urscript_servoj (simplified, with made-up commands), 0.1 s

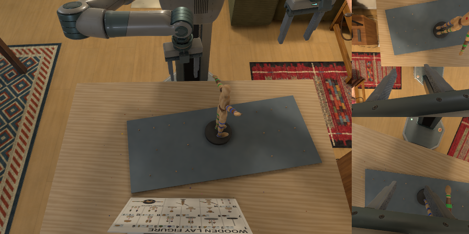R joints 109 21 -90 111 -71 90 80, 495 -28 268, 0 0 -100, -17 99 0, 80. L joints 146 59 -114 114 -56 102 62, 444 353 407, 0 0 -100, 16 -99 0, 80. Torso joints 758. Base. Camera 1128 7 1089, -48 -6 -88, -3 100 -6
right: servoj([1.9024, 0.3742, -1.5698, 1.9433, -1.2420, 1.5740, 1.4002])
right: rq_move(96)
left: servoj([2.5413, 1.0343, -1.9868, 1.9875, -0.9709, 1.7826, 1.0792])
left: rq_move(97)
set_torso([0.758])
set_base([0.000, 0.000, 0.0000])

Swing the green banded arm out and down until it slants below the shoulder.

halt
